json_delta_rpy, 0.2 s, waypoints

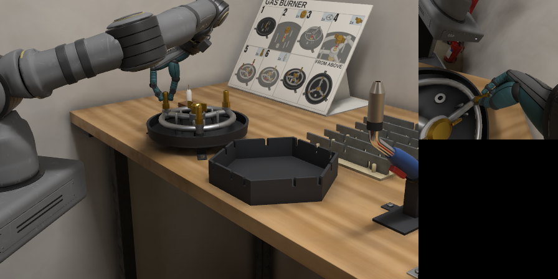R 445 -154 946, 0 0 -100, -26 97 0, 6, tips 13 30 105, 18 50 105, 3 46 106. Base. Camera -659 -649 1255, 89 32 -33, 33 -94 -2

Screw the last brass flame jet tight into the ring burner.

{"arm": {"position": {"x": -0.5, "y": -0.8, "z": -0.3}, "rotation": {"roll": 0.0, "pitch": 0.0, "yaw": -3.0}, "grip": 0.00, "thumb": {"thumb_x": 0.0, "thumb_y": 12.0, "thumb_z": -5.0}, "index": {"index_x": -1.0, "index_y": -12.0, "index_z": -3.0}, "middle": {"middle_x": 1.0, "middle_y": -3.0, "middle_z": -2.0}}, "base": {"forward": -0.1, "left": 0.0, "turn_left": 0.0}}
